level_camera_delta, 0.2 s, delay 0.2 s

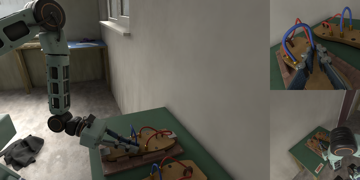R -8 442 438, 95 27 -18, -19 1 -98, 10. Base. Camera 1251, 0 44 90, 100 0 0

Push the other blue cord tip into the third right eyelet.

R500500499500501501513
